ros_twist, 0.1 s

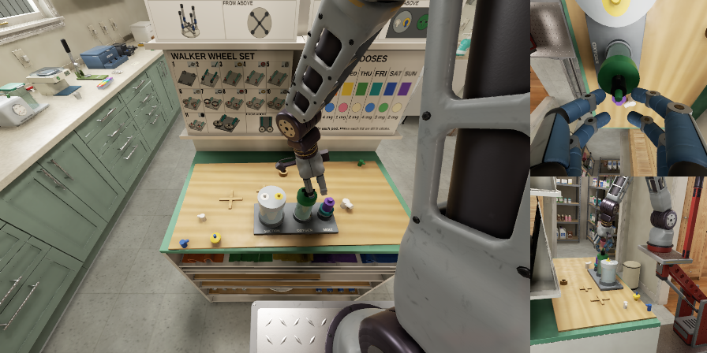R 596 34 191, 0 -33 -94, 100 4 -1, 33, tips 18 -24 146, 18 25 146, -18 20 145, -18 -20 145. Base. Head 0 47. Camera 206 190 657, 68 0 -73, 0 -100 0

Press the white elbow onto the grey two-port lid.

twist: {linear: {x: -0.011, y: 0.160, z: 0.111}, angular: {x: 0.10, y: -0.01, z: 0.00}}
gripper: {position: 0.033}
thumb: {thumb_x: 0.000, thumb_y: 0.000, thumb_z: 0.000}
index: {index_x: 0.000, index_y: 0.000, index_z: 0.000}
middle: {middle_x: 0.000, middle_y: 0.000, middle_z: 0.000}
ring: {ring_x: 0.000, ring_y: 0.000, ring_z: 0.000}
cmd_vel: {linear: {x: 0.000, y: 0.000}, angular: {z: 0.00}}
head: {pan: 0.00, tilt: 0.00}
